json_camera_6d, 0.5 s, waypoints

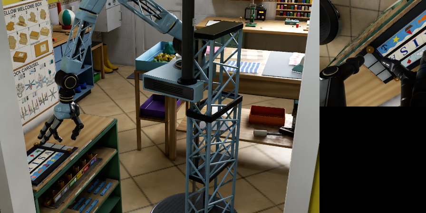R -432 140 1883, -8 93 36, -88 11 -47, 40, tips 0 -32 175, 30 117 164, 0 31 178, -30 114 165. Base. Camera 978, -1 -92 -40
{"arm": {"position": [-0.432, 0.140, 1.883], "rotation": [0.473, 0.349, -0.809, -0.878, 0.108, -0.467], "gripper": 0.040, "thumb": [0.000, -0.032, 0.175], "index": [0.030, 0.117, 0.164], "middle": [0.000, 0.031, 0.178], "ring": [-0.030, 0.114, 0.165]}, "base": [0.000, 0.000, 0.000]}

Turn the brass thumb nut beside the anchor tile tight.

{"arm": {"position": [-0.461, 0.073, 1.883], "rotation": [0.475, 0.347, -0.809, -0.880, 0.187, -0.436], "gripper": 0.060, "thumb": [0.000, -0.043, 0.175], "index": [0.030, 0.124, 0.158], "middle": [0.000, 0.040, 0.178], "ring": [-0.030, 0.124, 0.158]}, "base": [0.000, 0.000, 0.000]}
